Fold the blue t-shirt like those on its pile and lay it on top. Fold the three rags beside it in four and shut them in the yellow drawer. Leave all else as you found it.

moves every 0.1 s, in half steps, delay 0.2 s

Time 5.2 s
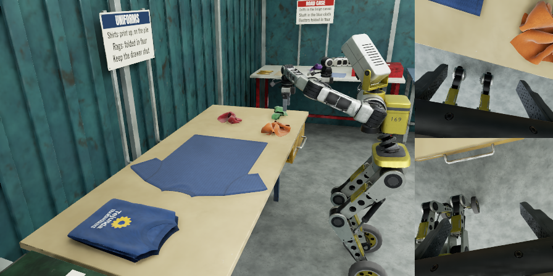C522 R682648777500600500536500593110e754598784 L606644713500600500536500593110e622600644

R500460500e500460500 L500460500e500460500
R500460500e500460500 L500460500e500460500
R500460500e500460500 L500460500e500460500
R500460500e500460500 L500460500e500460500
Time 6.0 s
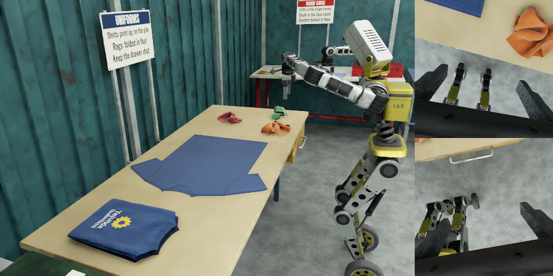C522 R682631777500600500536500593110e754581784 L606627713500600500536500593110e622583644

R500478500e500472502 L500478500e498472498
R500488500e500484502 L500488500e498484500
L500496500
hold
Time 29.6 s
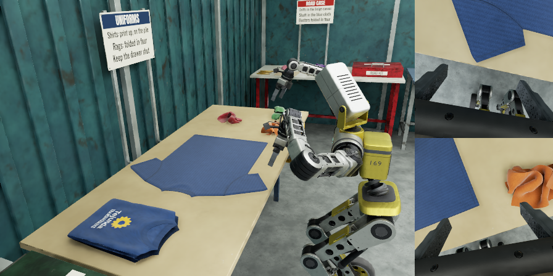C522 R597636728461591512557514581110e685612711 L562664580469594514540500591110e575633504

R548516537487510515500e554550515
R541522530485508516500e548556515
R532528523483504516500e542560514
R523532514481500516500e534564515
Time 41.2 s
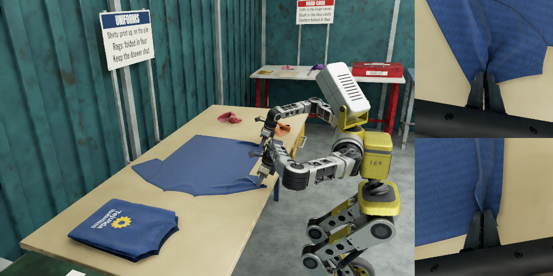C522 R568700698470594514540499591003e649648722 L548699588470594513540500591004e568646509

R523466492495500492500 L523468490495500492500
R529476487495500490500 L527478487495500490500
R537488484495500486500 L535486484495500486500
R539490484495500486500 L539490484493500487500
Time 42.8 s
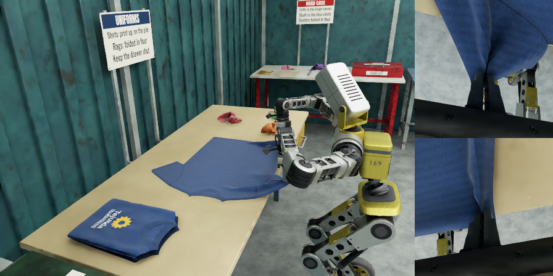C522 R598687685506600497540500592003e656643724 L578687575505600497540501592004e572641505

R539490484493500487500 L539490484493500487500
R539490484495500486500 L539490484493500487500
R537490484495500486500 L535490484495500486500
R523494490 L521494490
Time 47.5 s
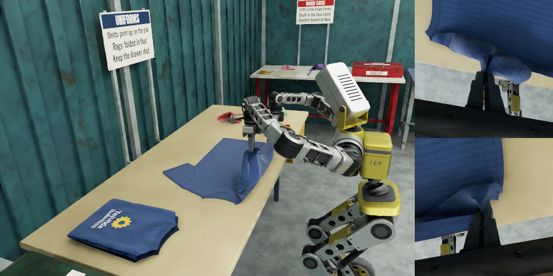C522 R587680694500600500541500591003e652641722 L540656592500600500541500591004e566624528

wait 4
R496506500500500498500 L494514501
R494512501500500496500 L488528503
R492514501497500494500 L486536505
R494514501497500494500 L486534505502500502500
R494514501497500494500 L486534505e498508498
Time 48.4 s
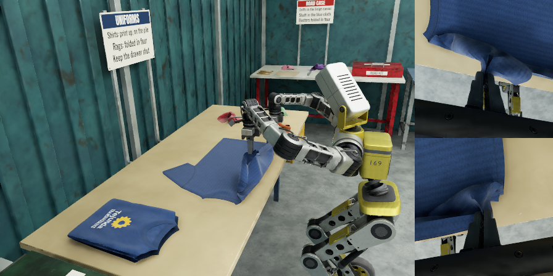C522 R586682694502600499541500591003e650641722 L538661592501600500541500591004e565626529

R494514499497500494500 L486534503
R494514501497500494500 L486532505
R492512501497500494500 L484534506
R490512501497500494500 L481532508
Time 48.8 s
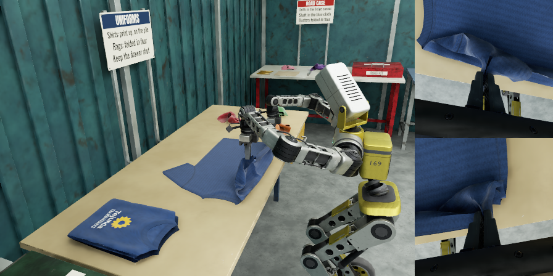C522 R584685694507600497541500591003e647642721 L535669593500600500541500591004e564629529

R488512503497500492500 L475528511500500498500
R488512505497500492500 L473528513498500498500
R486512505497500492500 L473528511498500498500
R486512503497500492500 L473528511500500498500
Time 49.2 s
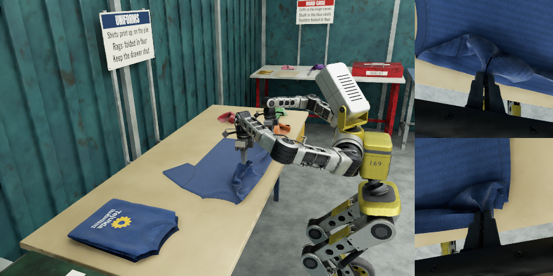C522 R582688695512599495541500591003e643643719 L530675596501600500540500591004e562632532

R486512503497500492500 L471526511500500498500
R488512505497500490500 L471528513498500498500
R488512505495500490500 L473528513498500498500
R486512503495500492500 L473528513500500498500
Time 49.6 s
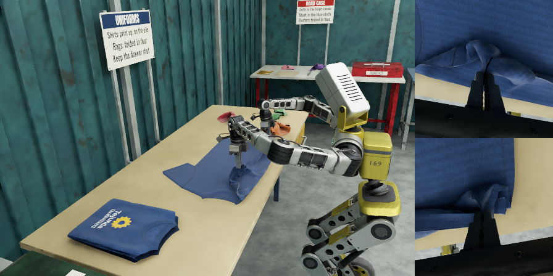C522 R579690696519598492541499591003e639644717 L524681598503600499540500591004e560635537

R486510503497500492500 L473526511500500498500
R486510505497500490500 L471526513500500498500
R486512505495500490500 L471524513500500498500
R486512505495500490500 L471524513
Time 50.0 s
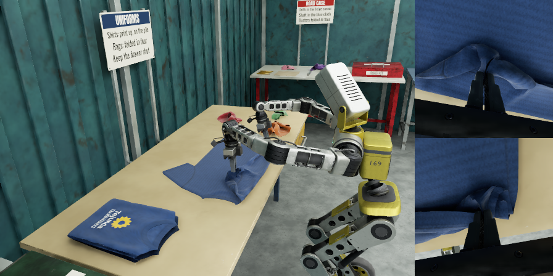C522 R576693697525596489541500591003e633646715 L518687601505600498540500592004e558638544

R487512507497500490500e470498481 L471524513498500498500
R486512505497500490500e470494479 L471524513
R486510505495500490500e472500479 L471524513500500498500
R486510505495500488500e471504475 L471524511
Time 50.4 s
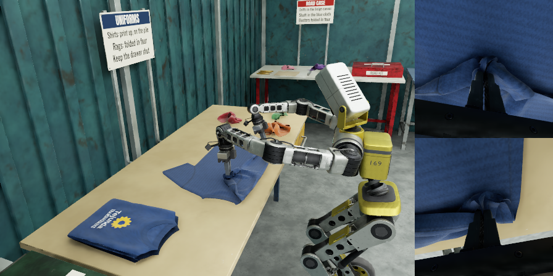C522 R573695698532594486541500591003e628646711 L512692604507600497540500592004e557641552

R488510505497500490500e467500475 L473522511500500498500
R492506503 L483514508
R496504502500500498500
L498500500
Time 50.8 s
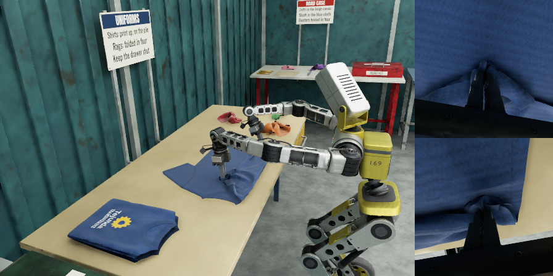C522 R571697699538591483541500591003e622646706 L507697606508600497540499592004e557645561

R500504500500500500500
hold
hold
hold
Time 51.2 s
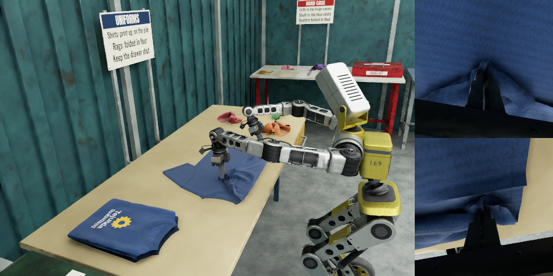C522 R571697699539591483541500591003e622646706 L507696606508600497540499592004e557645561

R501506506500500500512 L494504503500502504510
R501508512500500500527 L490508503501502508525
R498508518500500504500 L484508506503500510500
R496504520503500506515 L481504508505500512515
R494502523503500506500 L479502510505500514500
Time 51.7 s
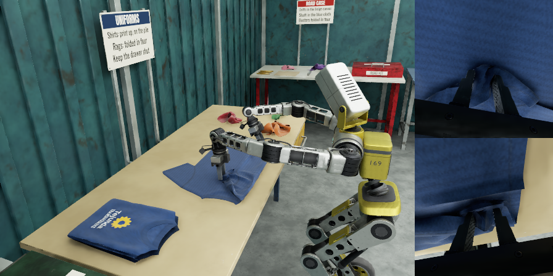C522 R571698701538591483540500591030e622647706 L505698607503600498541500591029e557645560

R492502523503500506504 L479502510505500514504
R490500517503500508500 L479500510505500512500
R487498511503500508503 L481498508505500512504
R485496510505500508500 L483498508505500514500e501492486
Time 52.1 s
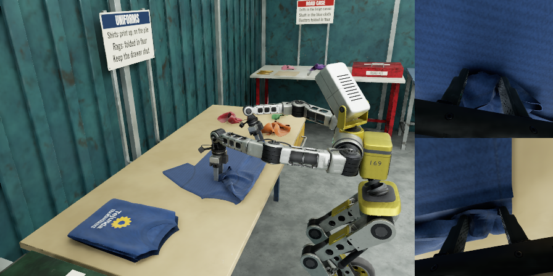C522 R569698705534593485541500591049e623647707 L500698609494600502541501591048e557645559

R485496510505500508504 L481498508507500513504e501490486
R485496512503500508500 L481498508507500513500
R485496512503500508504 L481498508505500514503
R485496510503500508500 L481496508505500514500
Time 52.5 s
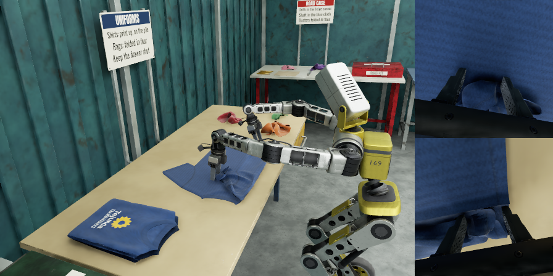C522 R566697708528595487541500591056e622646706 L496698610484599507541500591056e557644556

R487496507503500508500 L483496508505500512500
R492496505 L490498505
hold
hold
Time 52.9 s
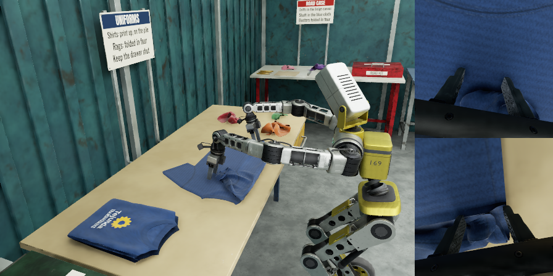C522 R564696709524597489541500591060e622645706 L493697612477597510541500591059e557644555

R500502500 L500500500
hold
hold
R502470498505500510500 L506470497500500502500
R504440498510500519500 L513440493
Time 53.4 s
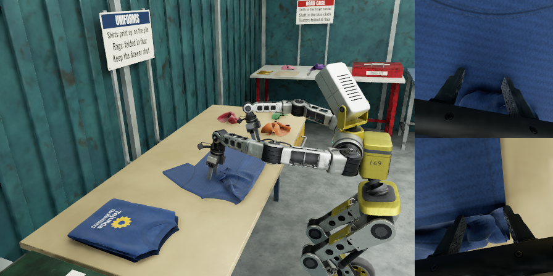C522 R564697709524597489541500591060e622645706 L493697612477597510541500591059e557644555

R506426497510500523500 L517422490
R508430495508500519500e540460520 L517428492
R513430491507500513500e535460513 L529430491500500498500
R520428482505500510500e527462507 L547428489499500494500
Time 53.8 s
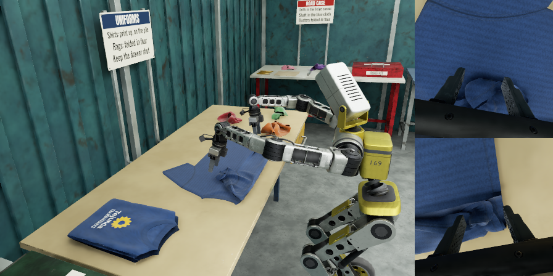C522 R564683709509599496540500591060e631638711 L496683611476597510541501591059e558637552

R524428478503500506500 L553428489497500492500
R524428480501500506500 L553428489497500494500e514456482
R524428480501500506500 L553428489497500494500
R524428480503500506500e520464496 L553428489497500494500
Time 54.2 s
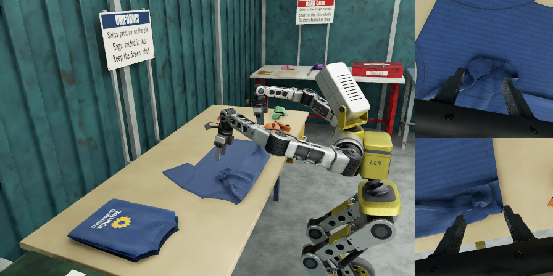C522 R569667705503600499540500591060e637631713 L507667608479597509541500591059e561628547

R522428480503500506500e521454490 L553430489497500492500
R524428480502500504500e523450486 L553428489497500492500
R524428480502500504500e524448482 L553428489497500492500
R524428480503500506500e526446479 L551428489497500494500
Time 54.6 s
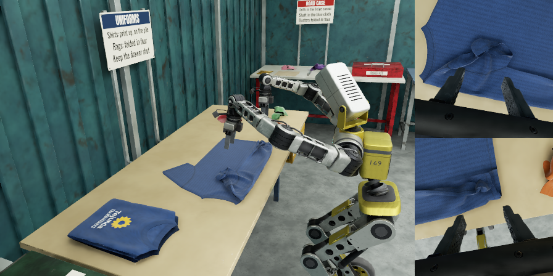C522 R574651700499600501541500591060e642622711 L518651605484598507541500591059e564621544

R524428480503500506500e526450477 L551430489497500494500
R524428480503500506500e526452475 L553428489497500494500e527458505
R522428480503500506500e525450469 L553428489497500492500e539446506
R522434482503500506500e521456472 L549432489497500494500e543444508
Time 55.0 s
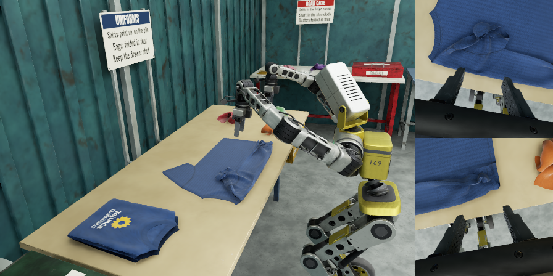C522 R579636696495600503541500591060e647610706 L530636603488599505541500591059e569613544

R513458487 L531458493498500496500e529464505
R504486496
L498502502
hold
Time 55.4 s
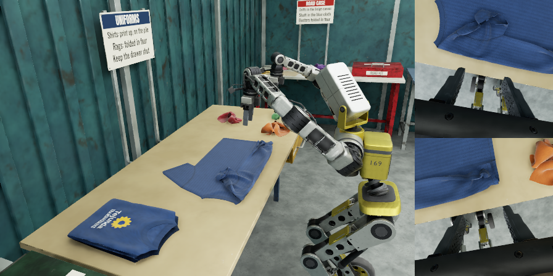C522 R583626693492600504541500591060e650605702 L537626601491600504541500591059e575605545

R500502500500496500500 L498502500500502500500
R494516503500484500500 L490516501500514500500
R488530505500472498497 L480530502498526500500
R488538505502468498500 L476536502498534498500
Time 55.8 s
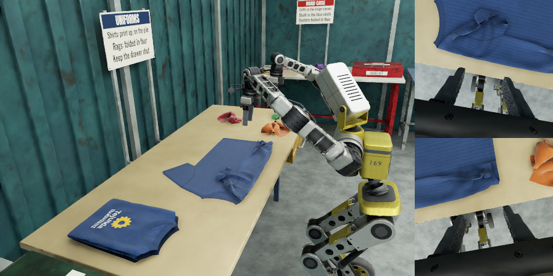C522 R582628693492600504536500593060e650605703 L536628601492600504545500590059e574606545

R488538505502466498500 L476536504498536498497
R488536505500464498500 L476536502498534500500
R486536505500466498500 L476538502498534500500
R488536505500466498500e495514511 L476536502498534498500
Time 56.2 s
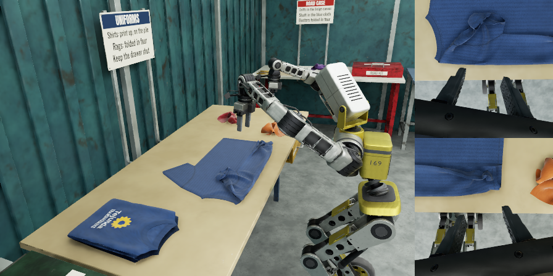C522 R579636694493600502511499599057e648610706 L531636602493600504566501575056e571611545

R488536505502466498500e497512508 L478536504498534498500
R488536505502466498500 L478536504498534500500
R488536505500466498497 L476536502498534500500
R488536505500464498500 L476536502498534498500
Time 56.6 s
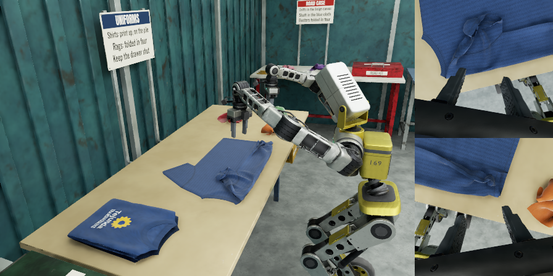C522 R577643695494600501485498599057e647613708 L526643603495600504583502556056e567615546

R488536505500466498500 L478536502498536498497e491516509
R488536505502466500500 L478536502498536500500e493514509
R488536505502466500500 L476536502498534500500e491518509
R488536505500466498500 L476536502498534500500e489520511
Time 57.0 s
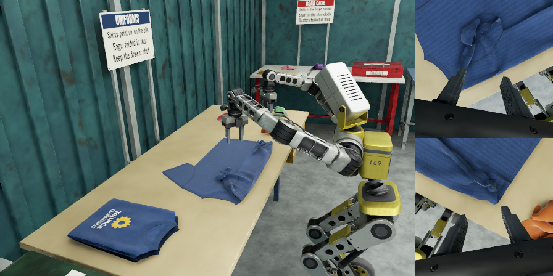C522 R574651696495600500460498592054e645618710 L521651603497600503595502532053e565619548

R488536505500466498500 L476536502498534498500e489520513
R488536505502466498500 L476536502498534498500
R488536505502464498497 L478536504498534500500
R488538505502464498500 L476536502498534500497
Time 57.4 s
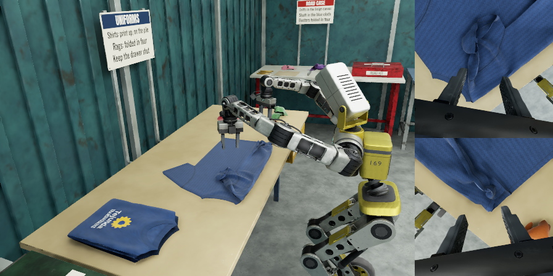C522 R572659698497600500438498578054e643621711 L516659604499600502600501507053e563624551

R488536505500466498500 L476536502498534500500
R488536505500466498500e490512501 L478536502498536500500
R488536505502466498500 L478536502498536498500
R488536505502466498500 L476536502498534498500
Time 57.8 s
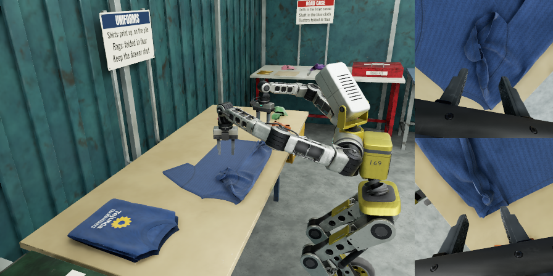C522 R569667699498600499419499559051e640625712 L511667605499600501598501481050e561628554

R488534505500468498500 L478534504498532500500
R494520503500480500500 L486520501500520500500
hold
hold
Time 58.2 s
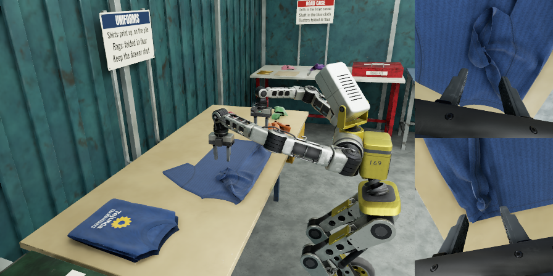C522 R567674700500600500408500540051e638628712 L506674605500600500592500460050e560633558

hold
R505520506 L498520502498500500505
R509540509500500500503 L498538504498500500510
R509548509 L499548506500500500500
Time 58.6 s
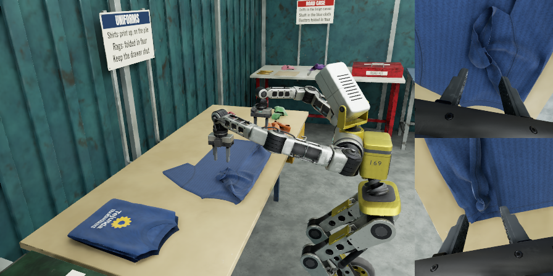C522 R568675700499600500408499540051e639629713 L506675605500600500592500460055e559633558

R509546509500500498504 L497546506502500502505e495512492
R509546509e509512509 L496546504e496514496
R509546509500502500500 L498544504
R506542503 L500542502
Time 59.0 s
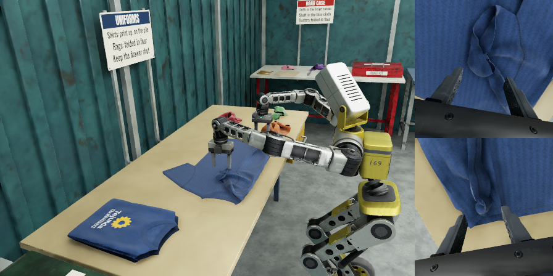C522 R570686702500600500408500540055e640633715 L506685606500600500591500460065e558637557

R502542502500500500500 L500540502
R500540500 L498538500
R500538500 L500534500
R500522500 L500520500
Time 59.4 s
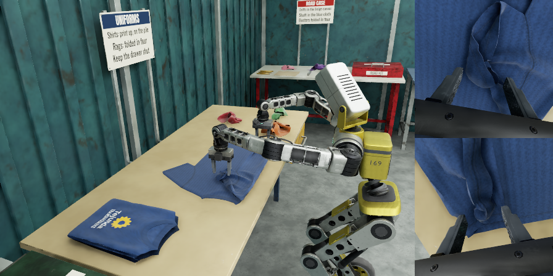C522 R571695703500600500409500541055e641637717 L506694607500600500592500460065e557641556

hold
R500500500
hold
hold
R500500500500500500490 L500500500498500500489
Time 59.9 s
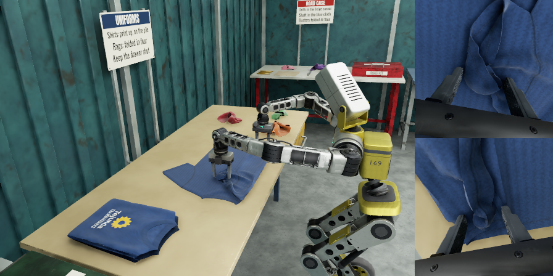C522 R571698703500600500409500541055e641638717 L506697607500600500592500460065e557643556

hold
L500500500500500500500
hold
R500500500500500500490 L500500500500500500490
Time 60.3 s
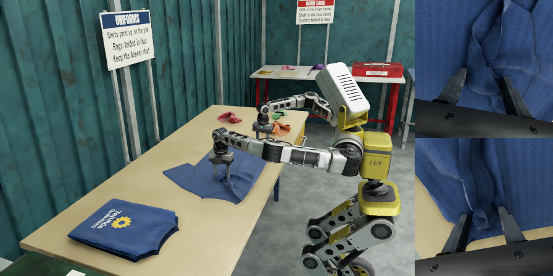C522 R571698703500600500409500541045e641638717 L506697607500600499592500460054e557643556

hold
L500500500500500500497
hold
hold
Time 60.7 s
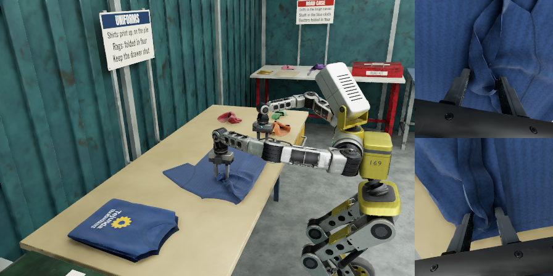C522 R571698703500600500409500541035e641638717 L506697607500600499592500460041e557643556

hold
R500500500500500500490 L500500500500500500490
R500500500500500500490
R500500500500500500490
hold
